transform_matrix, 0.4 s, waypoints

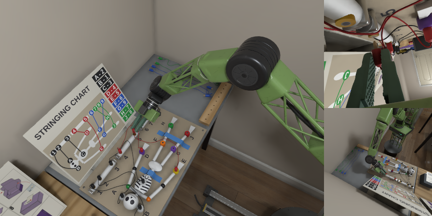R 922 453 65, -15 84 -53, -98 -18 0, 12. Base. Camera 400 695 979, 47 -38 -80, -62 -78 0
matrix: 0.092 -0.984 -0.152 0.922 -0.517 -0.177 0.837 0.453 -0.851 0.002 -0.525 0.065; gripper: 0.012
base: 0.000 0.000 0.000

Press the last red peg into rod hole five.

matrix: 0.094 -0.984 -0.153 0.921 -0.519 -0.179 0.836 0.453 -0.850 0.000 -0.527 0.049; gripper: 0.000
base: 0.000 0.000 0.001
